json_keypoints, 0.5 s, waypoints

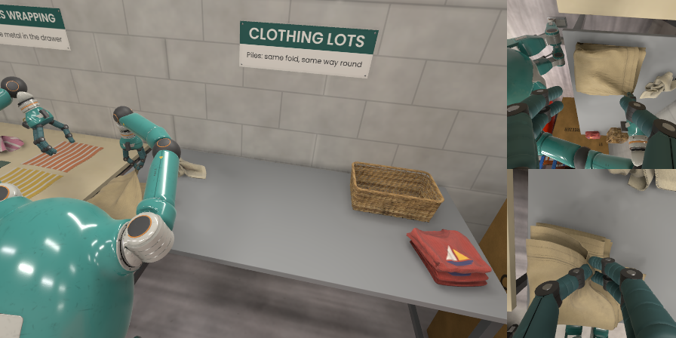R 559 110 154, 7 -3 -100, 25 -97 5, 0, tips 0 -7 146, 12 4 148, -12 5 147. L 399 300 300, 1 -50 -87, 100 1 0, 79, tips 0 49 145, 12 -47 146, -12 -48 146. Base. Camera -400 -606 828, 83 18 -52, 23 -97 4
{"right": {"points": [550.3, 114.0, 274.0, 556.7, 120.1, 153.9, 561.7, 100.8, 154.8], "thumb": [0.0, -6.8, 145.9], "index": [11.5, 4.3, 147.7], "middle": [-11.5, 5.4, 146.8]}, "left": {"points": [398.5, 359.7, 404.3, 448.7, 300.7, 300.1, 349.7, 299.2, 300.3], "thumb": [0.0, 48.6, 145.4], "index": [11.5, -47.5, 146.3], "middle": [-11.5, -47.7, 146.5]}, "base": [0.0, 0.0, 0.000]}

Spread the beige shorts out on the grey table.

{"right": {"points": [514.0, 95.7, 354.1, 532.7, 109.4, 236.0, 540.8, 91.1, 236.8], "thumb": [0.0, 20.1, 128.9], "index": [11.5, -19.7, 134.2], "middle": [-11.5, -15.3, 135.5]}, "left": {"points": [398.5, 359.5, 404.4, 448.8, 300.6, 300.2, 349.5, 299.1, 300.3], "thumb": [0.0, 48.9, 145.4], "index": [11.5, -47.5, 146.2], "middle": [-11.5, -47.9, 146.3]}, "base": [0.0, -0.1, 0.000]}
